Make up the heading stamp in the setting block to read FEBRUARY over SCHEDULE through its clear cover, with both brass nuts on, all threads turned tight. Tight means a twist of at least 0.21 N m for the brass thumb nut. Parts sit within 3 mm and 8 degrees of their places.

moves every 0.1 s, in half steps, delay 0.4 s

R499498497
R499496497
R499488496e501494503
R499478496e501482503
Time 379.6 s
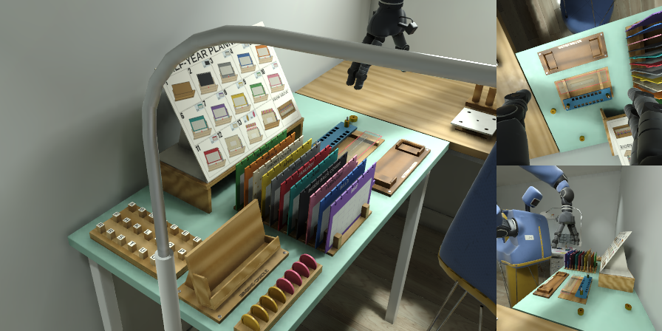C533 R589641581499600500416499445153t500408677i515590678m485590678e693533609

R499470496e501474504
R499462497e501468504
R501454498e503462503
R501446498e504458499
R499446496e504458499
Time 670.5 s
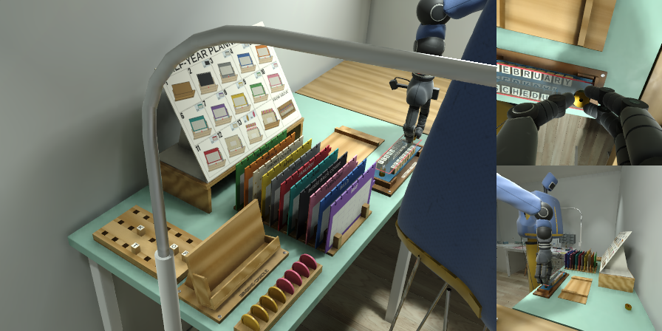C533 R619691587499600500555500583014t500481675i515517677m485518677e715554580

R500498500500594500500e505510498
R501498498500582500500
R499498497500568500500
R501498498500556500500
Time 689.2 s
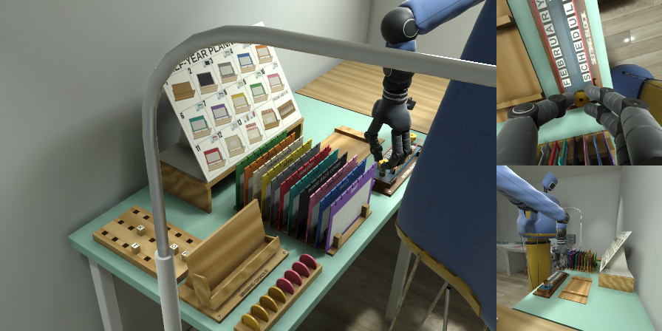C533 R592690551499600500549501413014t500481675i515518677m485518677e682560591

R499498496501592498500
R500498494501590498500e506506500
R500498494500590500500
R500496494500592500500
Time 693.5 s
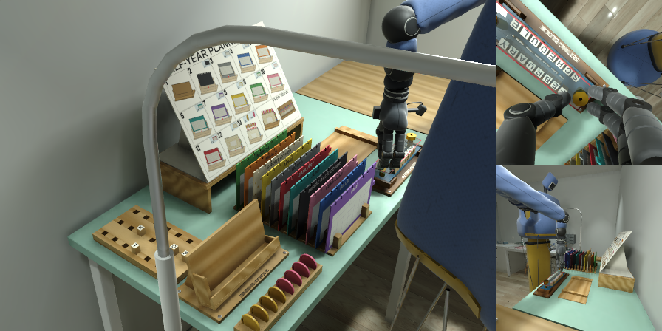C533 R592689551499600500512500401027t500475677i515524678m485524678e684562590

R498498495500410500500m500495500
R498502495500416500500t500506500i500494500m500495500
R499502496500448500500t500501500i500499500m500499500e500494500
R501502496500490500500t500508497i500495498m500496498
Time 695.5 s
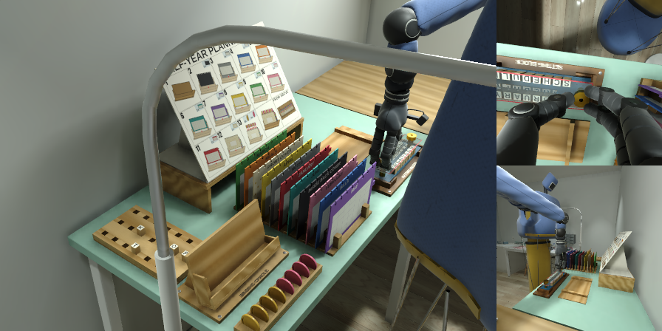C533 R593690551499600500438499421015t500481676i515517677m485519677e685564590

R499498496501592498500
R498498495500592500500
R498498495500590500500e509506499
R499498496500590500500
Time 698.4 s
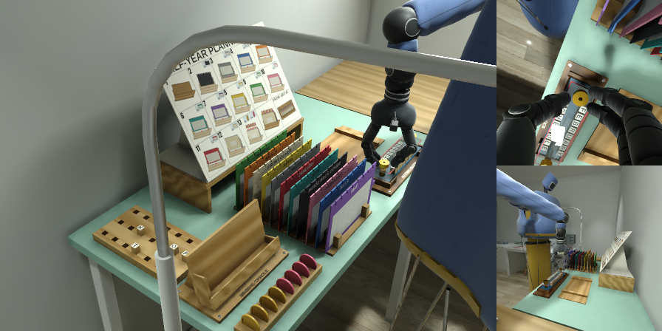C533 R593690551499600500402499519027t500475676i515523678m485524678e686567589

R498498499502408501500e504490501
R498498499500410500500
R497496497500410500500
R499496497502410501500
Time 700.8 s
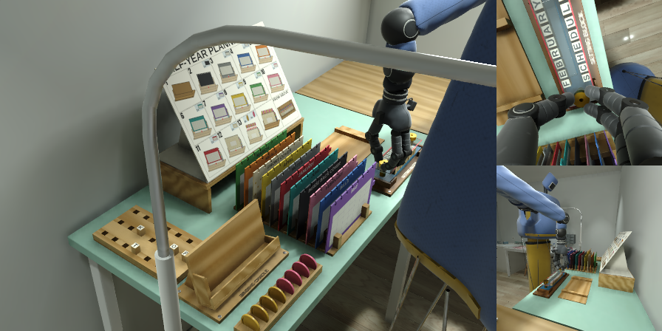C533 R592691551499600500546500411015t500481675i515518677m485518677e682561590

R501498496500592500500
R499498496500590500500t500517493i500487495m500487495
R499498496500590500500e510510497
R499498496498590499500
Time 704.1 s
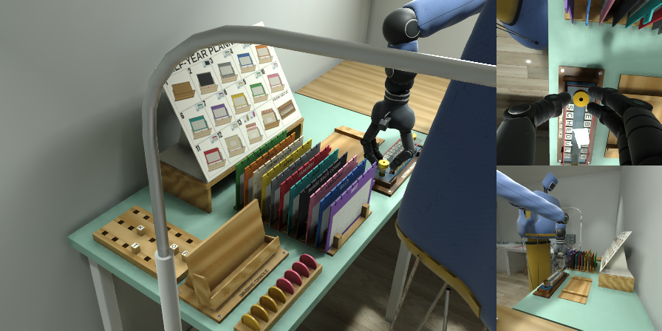C533 R593690550499600500414499552026t500475676i515523678m485524677e686568589

R498498499502410501500e500490500
R498496499500408500500
R498496499500408500500
R499498497500410500500
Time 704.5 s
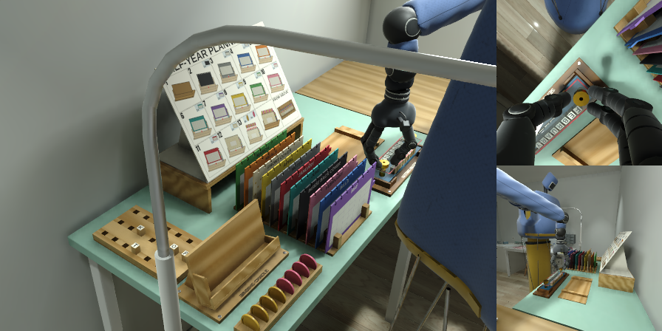C533 R593690551499600500401499484026t500475676i515523678m485524677e686566590

R499498497502410501500e500490500
R496496499502410501500
R496496499500410500500
R499498497500408500500
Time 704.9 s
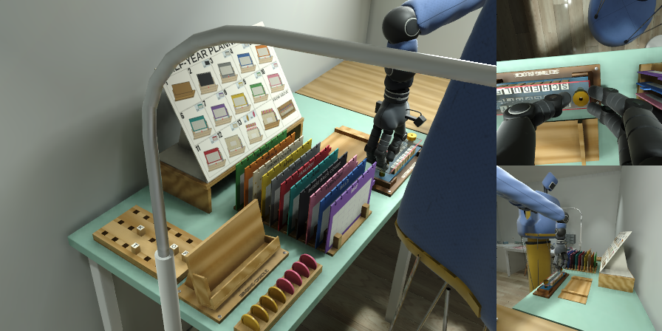C533 R593690551499600500435499424026t500475676i515523678m485524677e685564590

R499498497502410501500e499486502
R497498497502410501500
R495496496500410500500
R498498495500410500500t500503500i500497500m500497500e500492500
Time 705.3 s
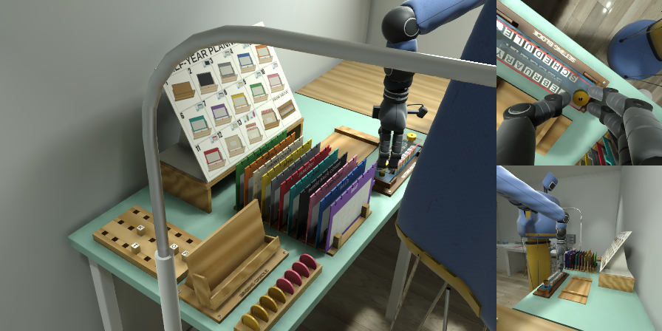C533 R592690551499600500500500400026t500475676i515523678m485524677e684563590

R499500497500410500500t500504500i500496500
R499500497500416500500t500504500m500496500
R499500496500448500500t500501500i500496500m500496500e500496500
R499502496500490500500t500499500
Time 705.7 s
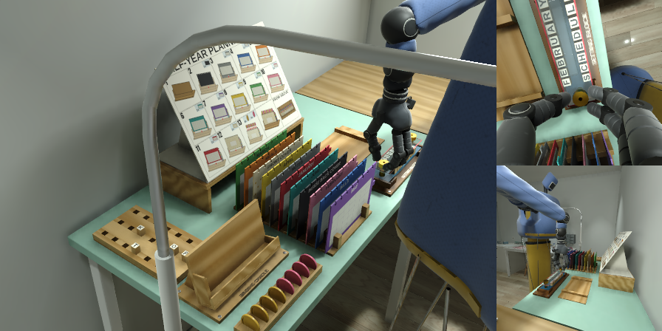C533 R592690551499600500565500424026t500475676i515523678m485524677e682560590

R499500497500538500500t500501500i500501500m500501500
R501500498500574500500t500509497i500496498m500496498
R501498498500590500500t500516494i500491496m500490496e515510499
R501498498500592500500t500521491i500485495m500485495
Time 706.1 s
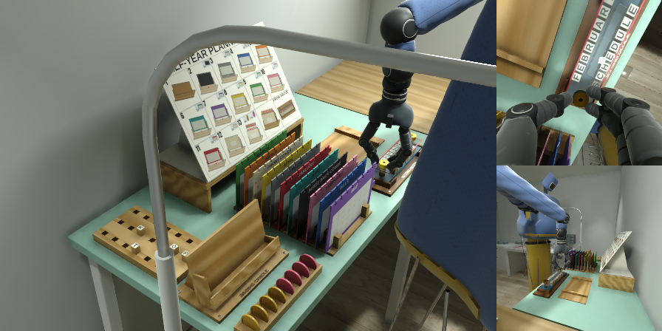C533 R592690551500600500596500472020t500478676i515519678m485520678e680558591

R501498498500592500500i500485495m500485495
R501496498501590498500e513510500
R501496498501590498500
R501496498500590500500e512508496
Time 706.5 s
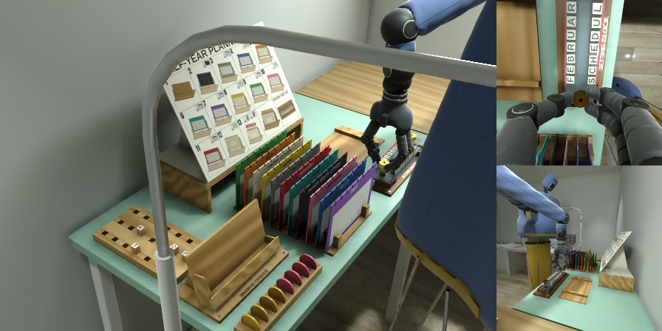C533 R592691551499600500573500431018t500479676i515519677m485520677e682560590

R501496496500592500500
R501498496500590500500
R502498494501590498500e511510500
R500496494501590498500
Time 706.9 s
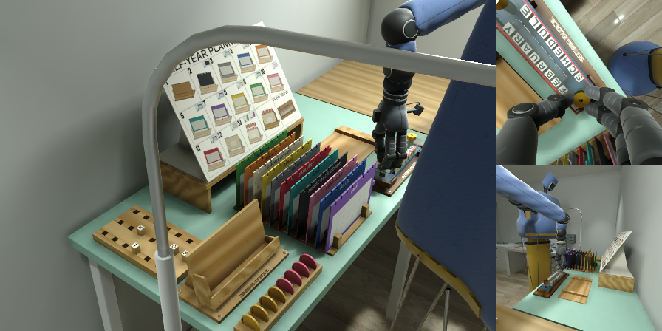C533 R592691552499600500511500401016t500480676i515518677m485519677e683563590

R499496496500590500500e510506497
R499496496500590500500
R499498496500592500500
R499498496500592500500e508512496
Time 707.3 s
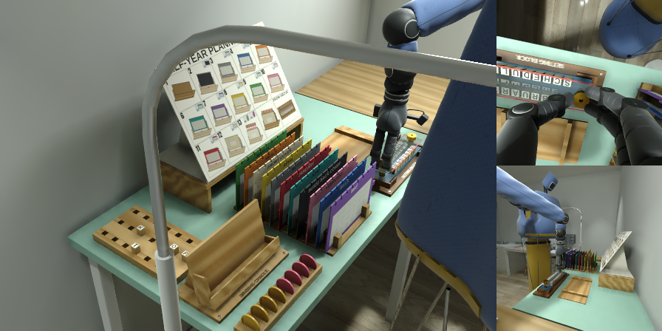C533 R593691551499600500444499417016t500480676i515518677m485519677e685565590

R499496496501590498500
R498496495499590497500
R498498495500590500500e509506499
R499498496500590500500
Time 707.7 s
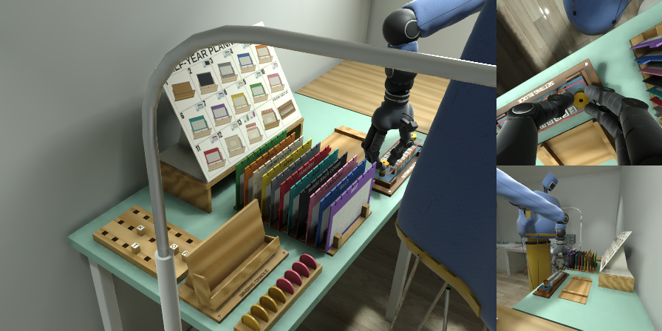C533 R593691551499600500404499474016t500480676i515518677m485519677e686567590

R498496495500592500500
R497496497500584500500t500514494i500489496m500489496
R499498497500550500500t500505498i500496499m500496499e507502498
R499496497500516500500t500499500i500501500m500501500
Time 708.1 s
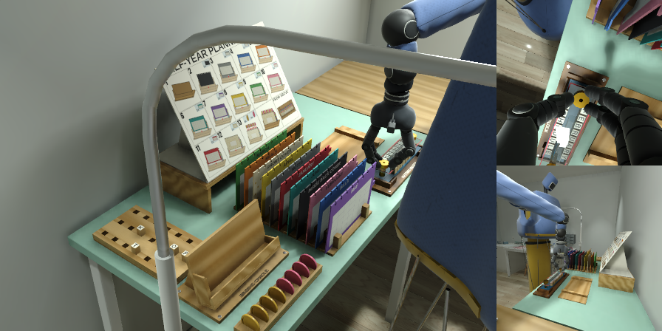C533 R593691550499600500409499542016t500480676i515518677m485519677e686569589

Rt500498500i500502500m500502500
Rt500498500i500503500m500503500
hold
hold
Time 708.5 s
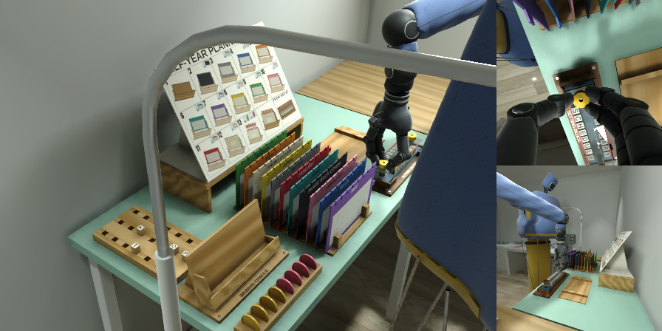C533 R592691550499600500447499585017t500480676i515518677m485519677e686570589

hold
Rt500499500i500502500
Rm500501500
Rt500498500i500502500
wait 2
R501496498500462500500
R503494499500422500500
R503492499500410500500e503486499
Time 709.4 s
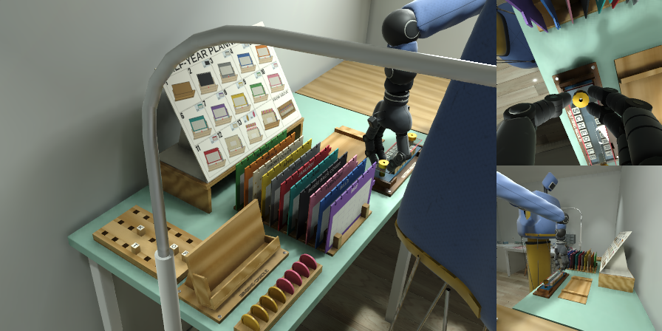C533 R592691550499600500447499585026t500475676i515523678m485523678e686570589

R501494498502408501500
R498494499502408501500
R500496500500410500500e503492499
R500496500500410500500
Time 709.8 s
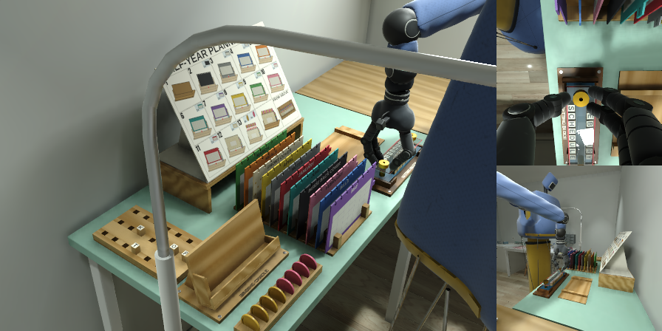C533 R593690550499600500414499551027t500474676i515524678m485523678e686568589

R499498497500408500500
R499498497500408500500e500492500
R498498499502410501500
R498496499502408501500
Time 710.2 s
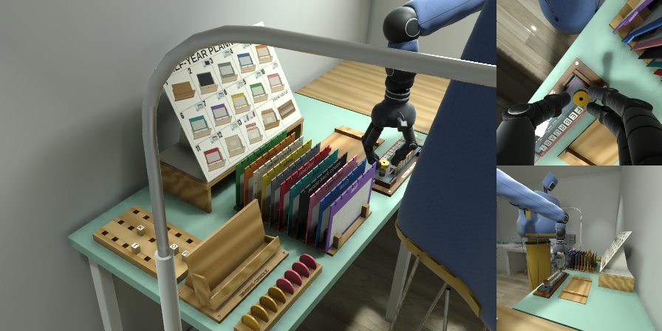C533 R593690551499600500400499492027t500474676i515524678m485523678e686567590

R498496499500408500500e502488501
R498498499500408500500
R496498499502408501500
R497498497502408501500
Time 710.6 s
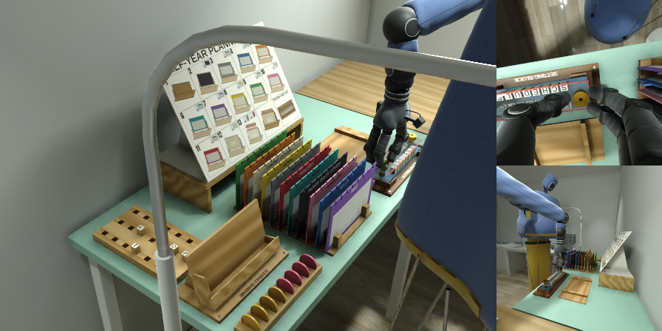C533 R593690551499600500430499429027t500475676i515524678m485523678e685565590

R497496497500408500500e499488502
R497496497500410500500
R499496497502410501500e499488502
R499498497502410501500
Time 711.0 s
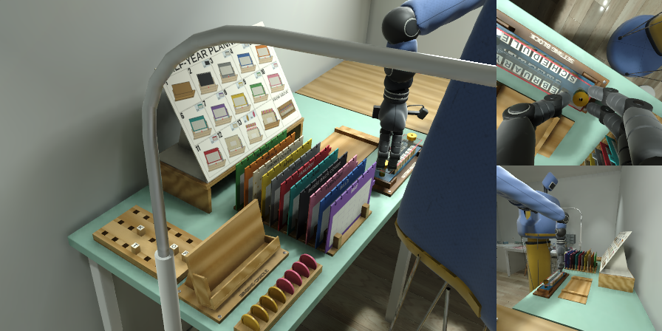C533 R592690552499600500494500400027t500475676i515524678m485523678e684563590

R497498497500408500500t500503500i500497500m500497500
R498500495500408500500t500504500i500496500m500496500e497494501
R499502496500414500500
R499502497500448500500t500504500i500496500m500496500
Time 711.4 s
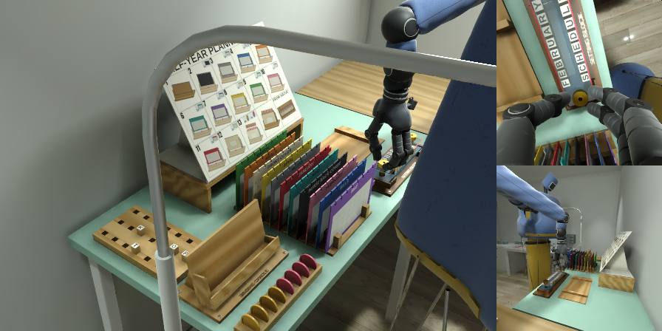C533 R592690551499600500560501420027t500475676i515524678m485523678e682560590

R499502497500490500500i500499500m500499500
R501500498500538500500t500510496i500493497m500493497
R501498498500574500500t500517492i500487495m500487495
R501498498500590500500t500520491i500486494m500485494e513508498
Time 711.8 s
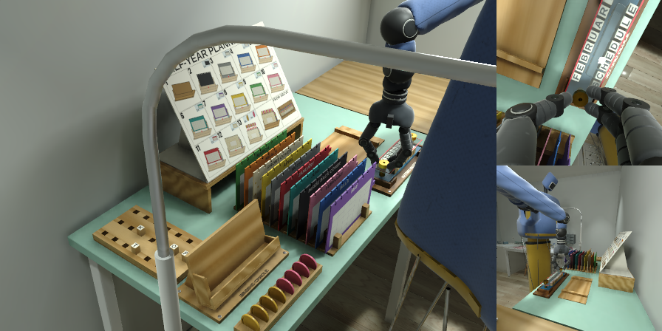C533 R592690551499600500596500473021t500477676i515520678m485520678e681559591

R501498498500594500500i500486495m500484494
R501496498501594498500e511510500
R503496499501592498500
R501496498500592500500e516508497
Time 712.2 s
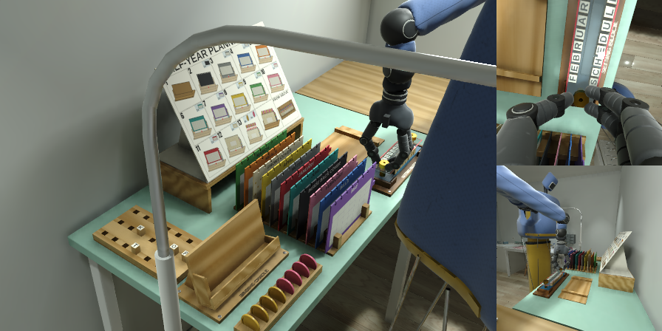C533 R592691551499600500581501442017t500480675i515518677m485519677e682561590

R501496496500592500500
R501498496500592500500
R501498496500592500500e511510498
R501496496501592498500
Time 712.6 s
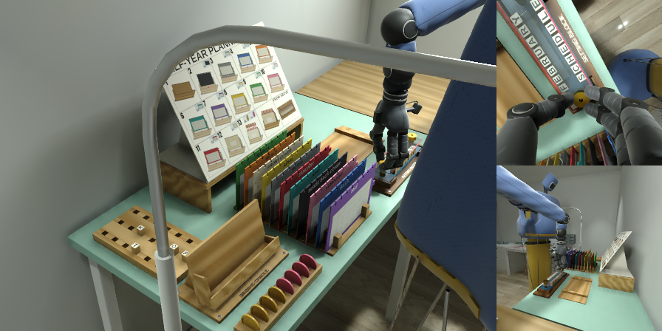C533 R592691551499600500522500403015t500481675i515518677m485518677e683563590

R501496496501592498500
R499498496500592500500e510508497
R500498494500590500500
R500496494500590500500
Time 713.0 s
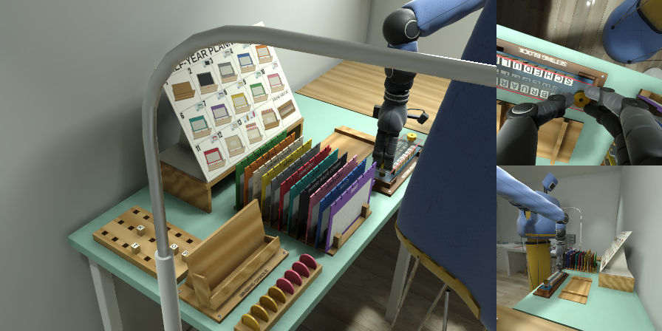C533 R593691551499600500453500412015t500481675i515518677m485518677e685564590

R500498494500592500500e511510498
R499498496500592500500
R499496496498592499500
R499496496498592499500e508508496
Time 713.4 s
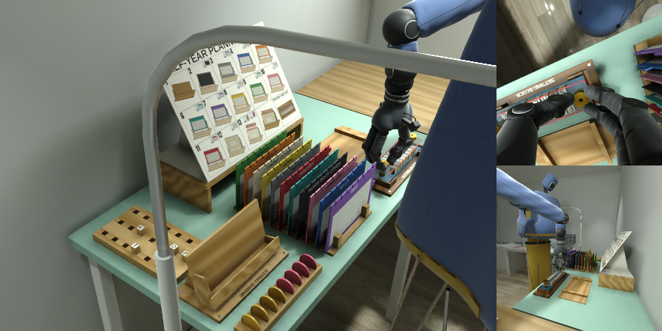C533 R593691551499600500407499464015t500481675i515517677m485518677e685566590

R498496495500592500500
R497496497501590498500
R498498495501584498500t500513495i500490497m500489497e504510499
R499496497500552500500t500505499i500497499m500496499
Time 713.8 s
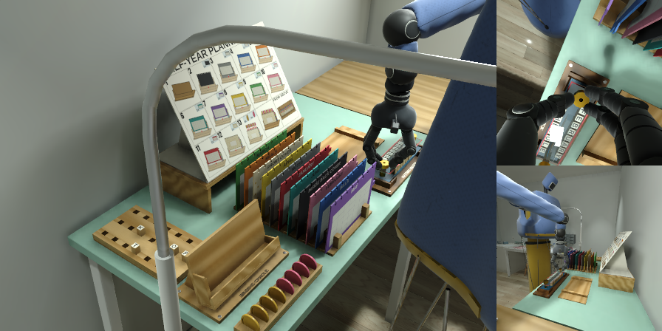C533 R593691550499600500406499534015t500481675i515518677m485518677e686569589

R499496497500518500500t500499500i500501500m500501500
Rt500498500i500502500m500502500
R499496497500500500500i500502500m500502500
hold
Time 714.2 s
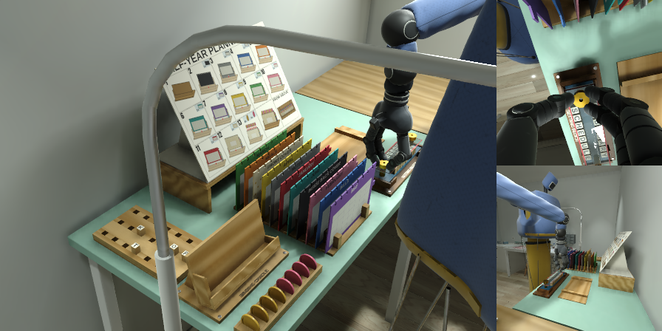C533 R593691550499600500445499583015t500480675i515518677m485519677e686571589

hold
Rm500500499
Rm500500499
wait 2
R501496498500462500500
R501494498500424500500e508490501
R501494498502412501500
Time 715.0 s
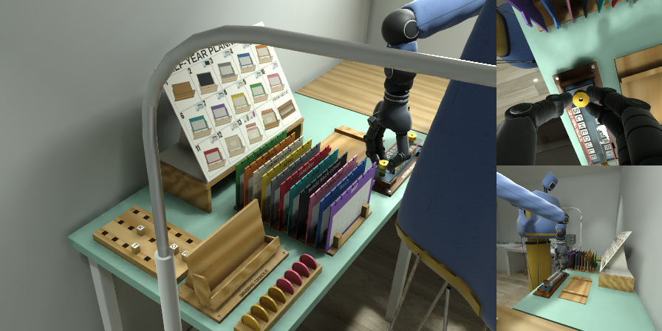C533 R593691550499600500448500585021t500478676i515520677m485521677e686571589

R501494498502410501500t500500499e504490499
R501496498500410500500
R500496500500410500500t500499500i500502500m500501501
R500496500500412500500t500498501e504490499
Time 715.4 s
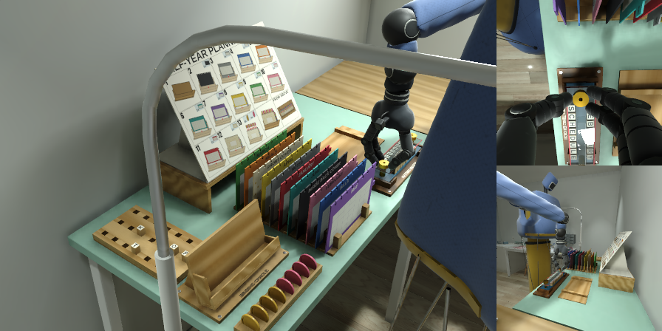C533 R593690550499600500420499560021t500478676i515521677m485521677e686570589

R500496500500412500500m500501501
R499498497500412500500m500501501
R499500497502412501500t500499501i500501501e504490501
R498498499502412501500m500501500
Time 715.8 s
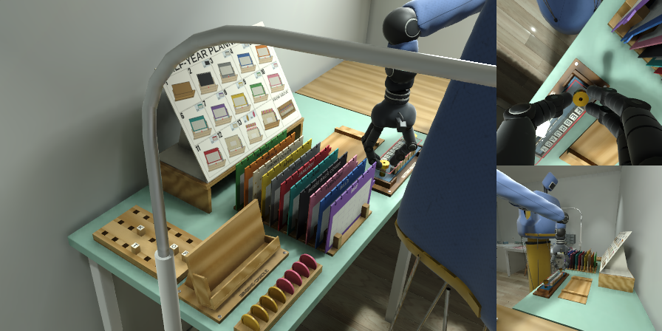C533 R593690551499600500401499486023t500477675i515522677m485522677e686567590

R498496499500410500500t500499501
R499496497500410500500t500499500e504494499
R496498499502412501500
R496498499502412501500
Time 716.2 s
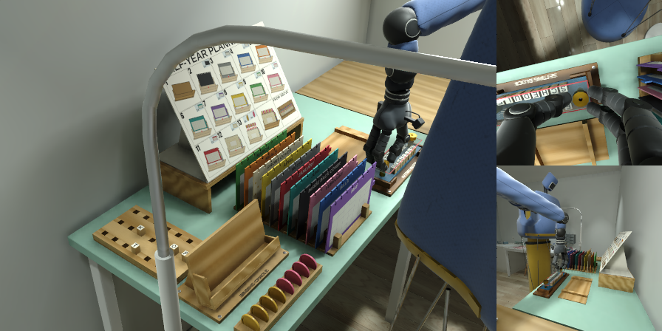C533 R593690551499600500426499433025t500476676i515523678m485523678e685565590

R497498497500412500500e499488502
R497496497500410500500
R499496497500410500500
R499496497502412501500e502490501
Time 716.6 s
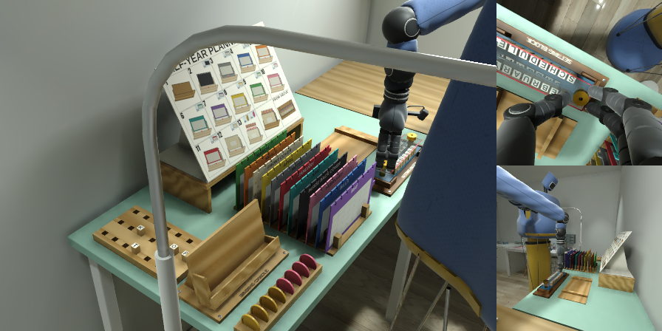C533 R592690551499600500486500401027t500475677i515524678m485524678e684564590

R499498497502412501500
R498498495500410500500
R498500495500412500500t500504500i500495500m500496500e497494501
R497500497502412501500t500511500i500494500m500490500
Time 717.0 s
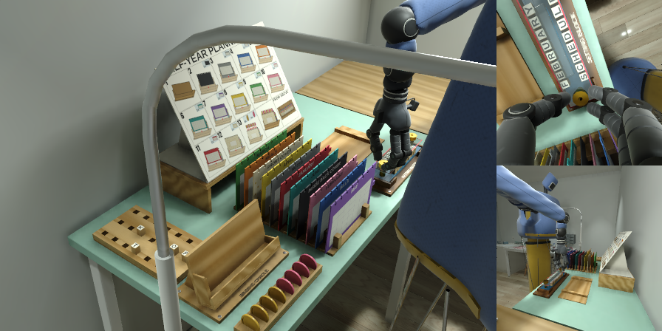C533 R592690551499600500552500415027t500474677i515524678m485524678e683562590

R499500496500416500500t500510500i500494500
R499500496500450500500t500502500i500494500m500501500
R499502496500490500500t500505497i500496498m500497498
R501502498500536500500t500513494i500490496m500490496
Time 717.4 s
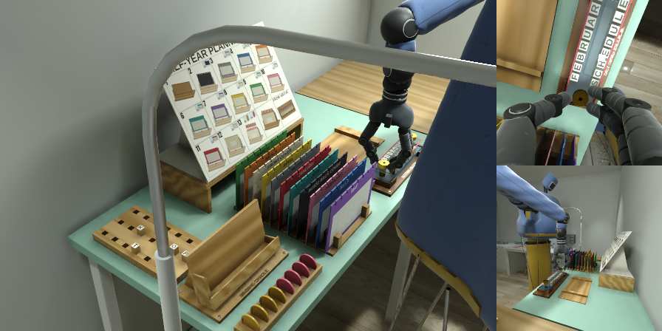C533 R592690551499600500597501476020t500478677i515520678m485521678e680559591

R501502498500570500500t500520491i500485494m500484494e511508500
R501500498500584500500t500521491i500485494m500484494
R501498498500588500500i500485494
R501498498500588500500
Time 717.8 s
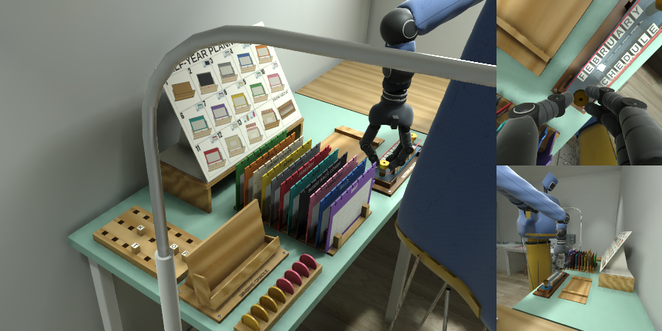C533 R592691551499600500599501487016t500480676i515518678m485519678e681560591

R503500499500586500500
R501498498500584500500e509500499
R501498498501586498500
R501498498501586498500
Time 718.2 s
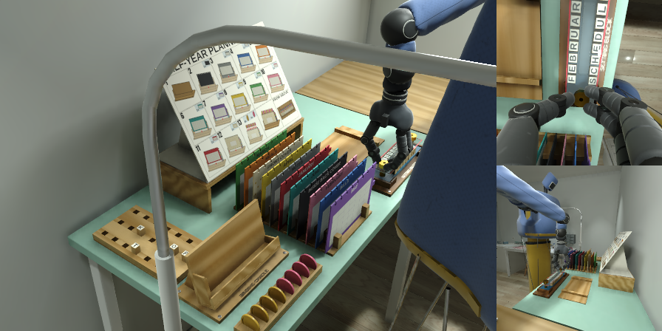C533 R592691551499600500570501429014t500481676i515517678m485518677e683562590

R501498496500584500500
R501500496500584500500e511510498
R501500496500586500500
R501498496500586500500
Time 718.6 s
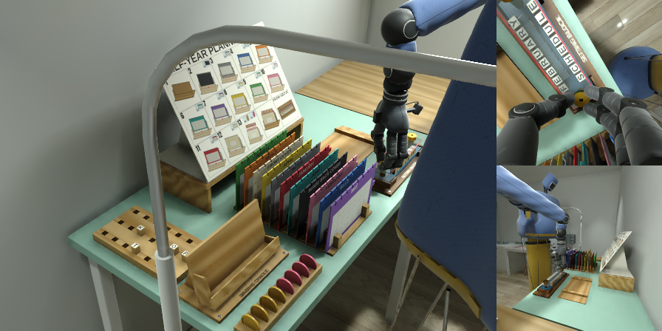C533 R592691551499600500519500402014t500481676i515517678m485518677e683562590

R501498496500586500500e511508498
R499500496500586500500
R499498496498584499500
R499498496498586499500e510508497
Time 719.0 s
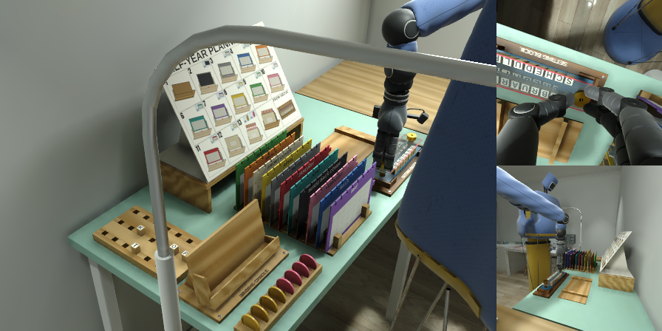C533 R593691551499600500448500415014t500481676i515517678m485518677e685566590

R499500496500586500500
R498498495501586498500
R500498494501584498500e509512499
R498500495500576500500
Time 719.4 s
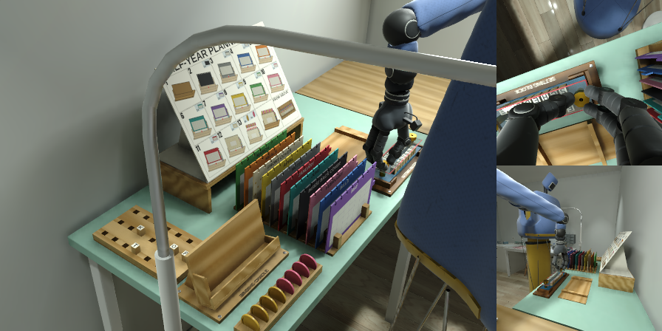C533 R593691551499600500409499458014t500481676i515517678m485518677e686567590

R498498495500568500500e509504499
R499498496500554500500
R499498497500540500500
R499498497500524500500
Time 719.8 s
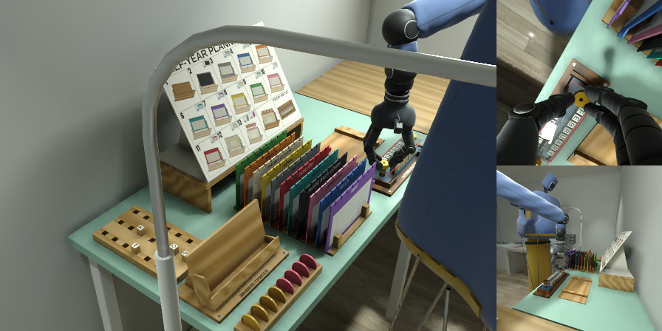C533 R593691551499600500402499521014t500482676i515517678m485518677e686569589

hold
hold
R499498497500528500500
R499498497500552500500
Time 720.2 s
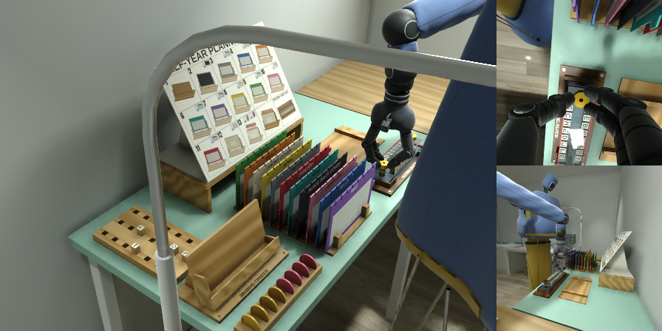C533 R593691550499600500416499555013t500482676i515516677m485518677e686570589

R499498497500538500500
R499498497500514500500i500488495m500483493e504496499
hold
hold
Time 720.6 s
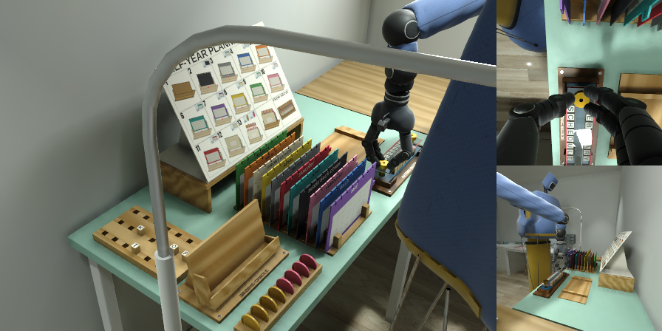C533 R593691550499600500425499567013t500482676i515516677m485519677e687570589

Rt500515494i500491497m500487496
Rt500505498i500497499m500495499
Rt500499500i500501500m500501500
R501498498t500498500i500502500m500502500
